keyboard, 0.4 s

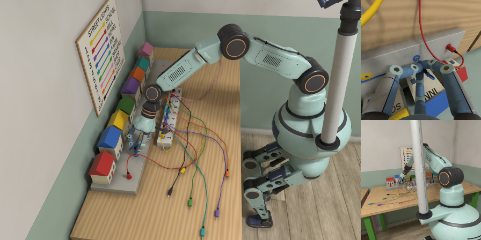R -201 959 838, -35 85 -40, -57 -53 -62, 1, tips 0 -3 142, 11 3 145, -10 3 145. Base. Camera 1790, -1 69 72, 100 2 0

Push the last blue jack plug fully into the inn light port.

> a2 f5 s1 z21
